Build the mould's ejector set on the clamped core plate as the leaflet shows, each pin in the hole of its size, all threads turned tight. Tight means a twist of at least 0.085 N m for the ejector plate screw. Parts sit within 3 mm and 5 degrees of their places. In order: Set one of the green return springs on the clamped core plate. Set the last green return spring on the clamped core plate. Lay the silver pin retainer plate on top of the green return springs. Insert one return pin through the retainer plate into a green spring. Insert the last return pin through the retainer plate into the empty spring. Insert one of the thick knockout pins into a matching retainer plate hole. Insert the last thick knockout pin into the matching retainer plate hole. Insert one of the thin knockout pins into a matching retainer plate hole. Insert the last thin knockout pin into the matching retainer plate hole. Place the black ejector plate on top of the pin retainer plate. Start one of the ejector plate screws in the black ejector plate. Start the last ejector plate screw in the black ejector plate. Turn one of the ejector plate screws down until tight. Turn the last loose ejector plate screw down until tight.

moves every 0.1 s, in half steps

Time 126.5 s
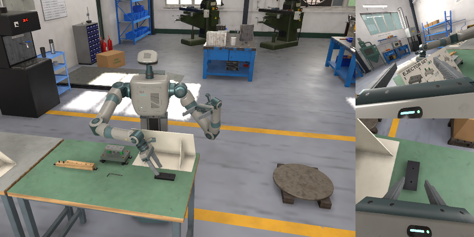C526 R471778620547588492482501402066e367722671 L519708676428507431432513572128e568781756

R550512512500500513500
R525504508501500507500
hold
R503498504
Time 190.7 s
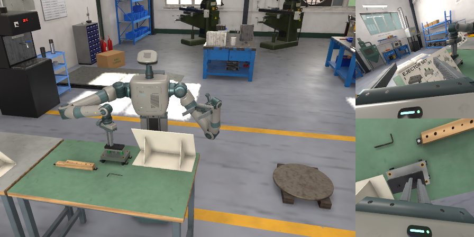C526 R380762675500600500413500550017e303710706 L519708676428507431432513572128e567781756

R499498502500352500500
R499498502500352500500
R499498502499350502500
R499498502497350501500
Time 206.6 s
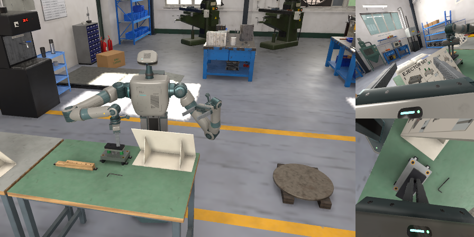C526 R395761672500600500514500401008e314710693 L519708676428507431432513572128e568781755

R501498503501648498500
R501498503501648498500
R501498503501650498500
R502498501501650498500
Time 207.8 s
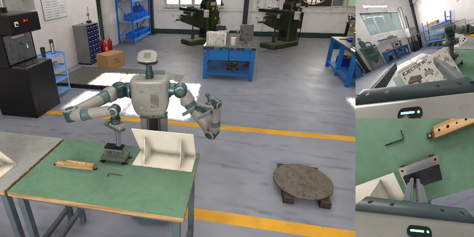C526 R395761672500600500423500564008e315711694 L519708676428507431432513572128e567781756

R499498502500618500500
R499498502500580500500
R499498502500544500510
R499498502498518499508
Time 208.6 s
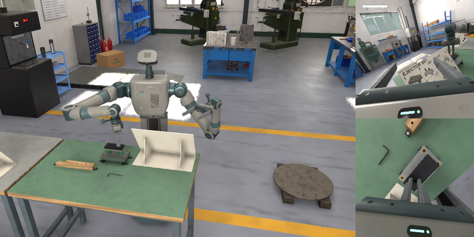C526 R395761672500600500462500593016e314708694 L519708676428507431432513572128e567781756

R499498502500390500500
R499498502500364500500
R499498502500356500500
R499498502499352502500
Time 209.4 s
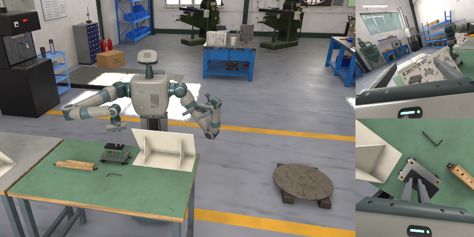C526 R395761672500600500408500462016e314707694 L519708676428507431432513572128e567781756

R499498502500352500500
R499498502500352500500
R499498502498352499500
R499498502497352501500
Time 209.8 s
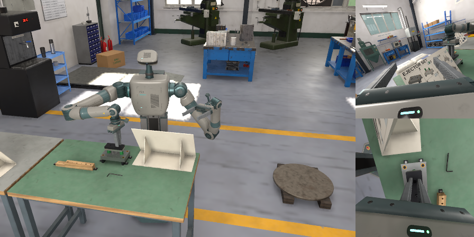C526 R395761672500600500466500406016e314707694 L519708676428507431432513572128e567781756

R499498502497350501500
R499498502499350502500e502490496
R499498502499350502500
R499498502500352500500
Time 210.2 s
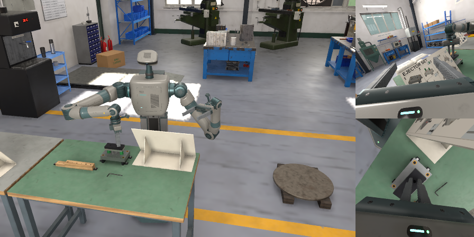C526 R395761672500600500547500412016e314706693 L519708676428507431432513572128e567781756

R498500504500352500500
R498500504500352500500
R499500502498350499500
R499498502498350499500
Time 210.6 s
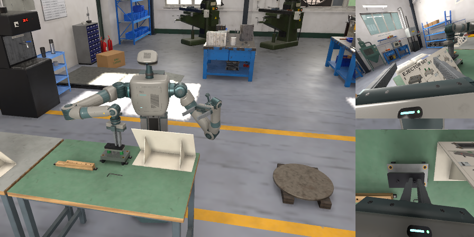C526 R395761672500600500597500476016e314706694 L519708676428507431432513572128e567781755

R499498502497352501500
R499498502499352502500
R499498502499352502500e498494499
R499498502500350500500
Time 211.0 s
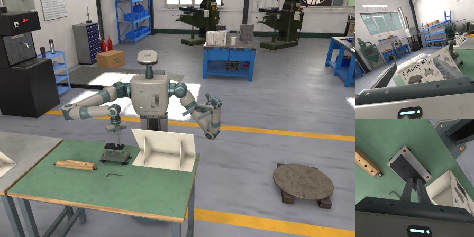C526 R395761672500600500588500547016e314706693 L519708676428507431432513572128e567781755

R499498502500376500500
R499498502500420500500
hold
hold
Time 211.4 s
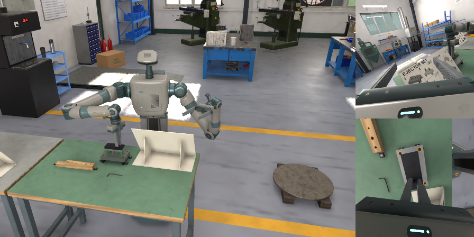C526 R395761672500600500551500586016e314705693 L519708676428507431432513572128e567781756

hold
hold
R499500502
R499500502500500500483
hold
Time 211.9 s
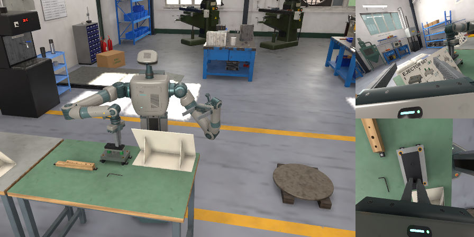C526 R395761672500600500550500587008e314705693 L519708676428507431432513572128e567781756

hold
hold
R499500502498508499500
R499500502498546499500
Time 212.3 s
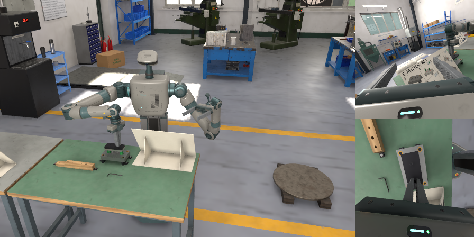C526 R395761672500600500552500585008e314705693 L519708676428507431432513572128e567781756

R499500502500592500500
R499500502501626498500
R499500502501640498500
R499500502500646500500e501498498
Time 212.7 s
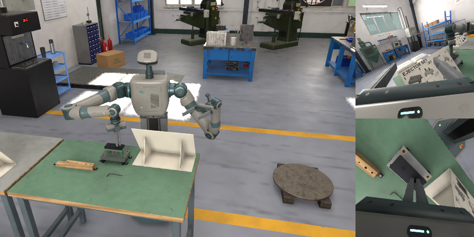C526 R395761672500600500594500534008e314706694 L519708676428507431432513572128e567781756

R499500502500648500500
R501500503500648500500
R501500503500648500500
R501500503501648498500
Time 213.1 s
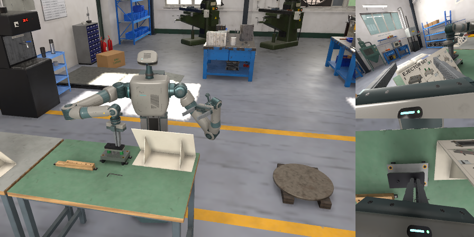C526 R395761672500600500588500453008e314706693 L519708676428507431432513572128e568781755

R501500503501650498500
R501500503501650498500
R501500503501650498500
R501500503501648498500e499502502
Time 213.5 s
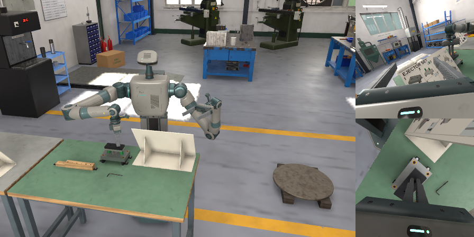C526 R395761672500600500524500403008e314707694 L519708676428507431432513572128e568781755

R501500503501648498500
R501500503500648500500
R501500503500650500500
R502500501501650498500
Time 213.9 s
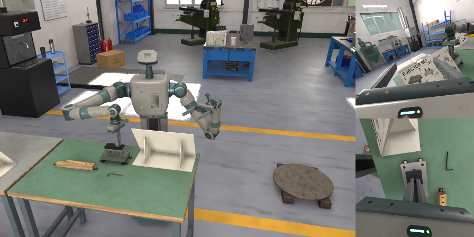C526 R395761672500600500454500411008e314707694 L519708676428507431432513572128e567781756

R502500501501650498500e497500501
R502500501501648498500
R502500501501648498500
R500500500501648498500
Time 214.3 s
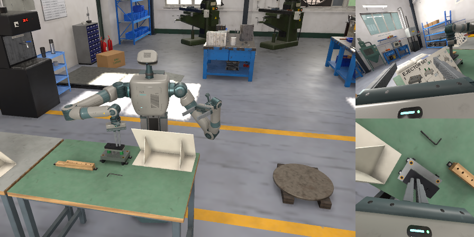C526 R395761672500600500401500485008e314707693 L519708676428507431432513572128e567781756

R500500500501650498500
R500500500498650499500
R500500500498648499500
R500500500500644500500e501498498
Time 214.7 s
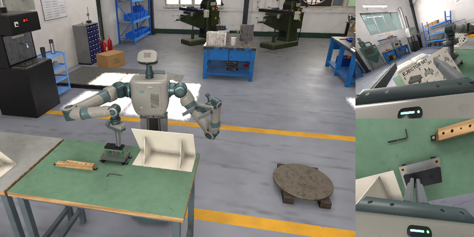C526 R395761672500600500423500563008e314708694 L519708676428507431432513572128e567781756

R499500502500634500500
R499500502500600500500
R499500502498562499510
R499500502498530499509
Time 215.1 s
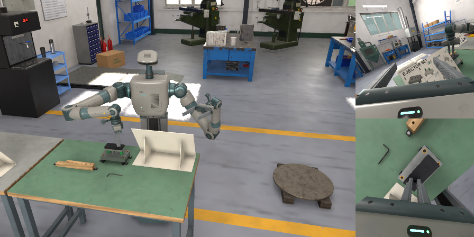C526 R395762672500600500466500594017e314707693 L519708676428507431432513572128e568781755

R499500502
hold
R499496502500492500500
R499498502500452500500
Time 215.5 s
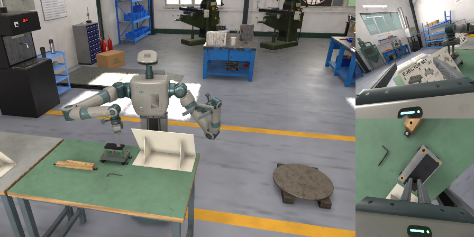C526 R395762672500600500466500594017e314708694 L519708676428507431432513572128e568781755

R499498502500408500500
R499498502500374500500
R499498502500360500500
R499498502499354502500
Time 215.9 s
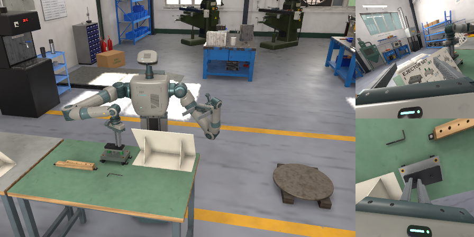C526 R395761672500600500415500552017e314708694 L519708676428507431432513572128e568781755

R499500502499352502500
R499500502499350502500
R499498502500350500500e497494501
R499498502500352500500
